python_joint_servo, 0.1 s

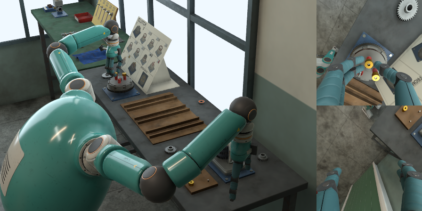R joints 156 108 -98 93 107 -113 -31, 429 -475 225, 0 1 -100, 65 76 1, 126, tips 0 -75 146, 12 74 147, -12 74 147. L joints 130 128 -95 86 -79 98 25, 340 648 108, 0 0 -100, 78 62 0, 22, tips 0 20 145, 12 -20 146, -12 -19 147. Torso joints 328. Base. Camera -112 -1413 1070, 27 83 -49, 94 -33 -4
right.servo_j([2.721, 1.893, -1.715, 1.631, 1.875, -1.980, -0.536])
right.gripper.move(0.126)
right.move_thumb(0.000, -0.075, 0.146)
right.move_index(0.012, 0.074, 0.147)
right.move_middle(-0.012, 0.074, 0.147)
left.servo_j([2.270, 2.235, -1.664, 1.509, -1.386, 1.704, 0.428])
left.gripper.move(0.022)
left.move_thumb(0.000, 0.020, 0.145)
left.move_index(0.012, -0.020, 0.146)
left.move_middle(-0.012, -0.019, 0.147)
torso.move(0.328)
base.move(0.000, 0.000, 0.000)

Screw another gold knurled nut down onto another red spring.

right.servo_j([2.721, 1.893, -1.714, 1.630, 1.875, -1.981, -0.537])
left.servo_j([2.256, 2.237, -1.654, 1.513, -1.380, 1.701, 0.907])
left.gripper.move(0.023)
